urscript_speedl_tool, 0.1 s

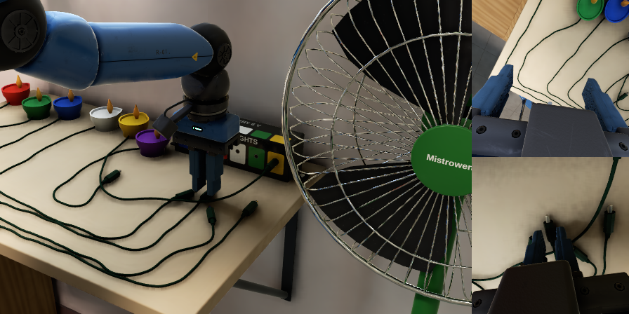R -38 475 811, 0 100 0, 88 0 -48, 17. L -490 277 1047, 0 100 0, 100 0 -8, 94. Base. Camera 505, 1 46 89, 100 -2 0

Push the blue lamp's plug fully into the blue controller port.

speedl(in_tool([-0.004, 0.000, 0.048, 0.00, 0.00, 0.00]), a=5) # right
rq_move(209) # right
speedl(in_tool([0.000, 0.000, 0.000, 0.00, 0.00, 0.00]), a=5) # left
rq_move(0) # left
set_base([0.000, 0.000, 0.00])
